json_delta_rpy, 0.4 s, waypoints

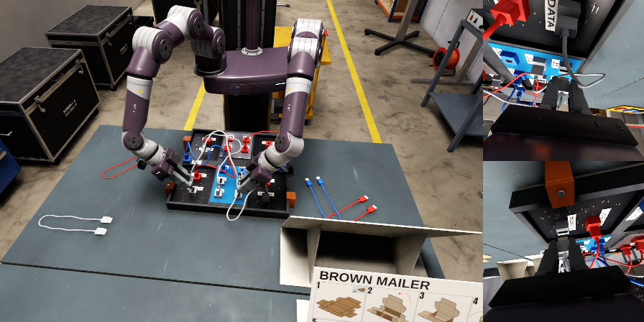R 458 -319 92, 17 61 -77, -97 26 -1, 23. L 521 -141 107, -13 -56 -82, 97 -25 1, 23. Base. Camera 1162 -256 837, -71 12 -69, 17 99 0

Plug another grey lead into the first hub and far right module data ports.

{"right": {"position": {"x": 0.7, "y": 2.2, "z": -0.3}, "rotation": {"roll": 0.0, "pitch": 0.0, "yaw": 0.1}, "grip": 0.00}, "left": {"position": {"x": -0.4, "y": 1.3, "z": -0.1}, "grip": 0.14}, "base": {"forward": -0.1, "left": 0.1, "turn_left": 0.0}}
